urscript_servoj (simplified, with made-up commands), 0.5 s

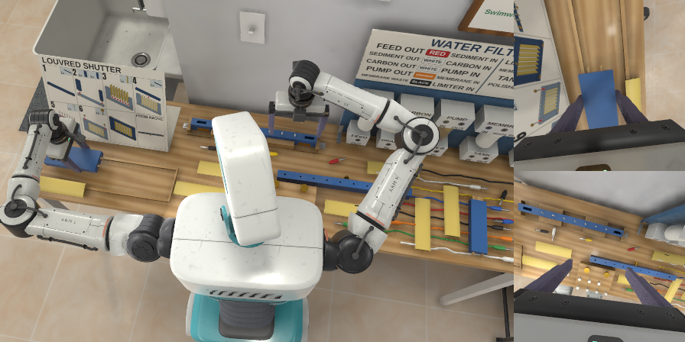R joints 115 30 -93 98 -67 97 -111, 427 -109 1033, 0 0 -100, 0 -100 0, 128. L joints -39 93 31 83 94 -80 -102, 384 596 843, 4 -1 -100, -99 10 -4, 73. Torso joints 307. Base. Camera -210 -33 2106, 42 2 -91, 7 -100 0
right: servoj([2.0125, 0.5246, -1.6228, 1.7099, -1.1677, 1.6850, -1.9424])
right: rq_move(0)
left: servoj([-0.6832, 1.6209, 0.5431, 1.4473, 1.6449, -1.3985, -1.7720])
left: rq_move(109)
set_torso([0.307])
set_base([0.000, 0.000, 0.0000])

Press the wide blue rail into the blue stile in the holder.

right: servoj([2.0125, 0.5254, -1.6228, 1.7115, -1.1682, 1.6843, -1.9419])
left: servoj([-0.4717, 1.3527, 0.6977, 1.7041, 1.6964, -1.4701, -1.5660])
left: rq_move(132)
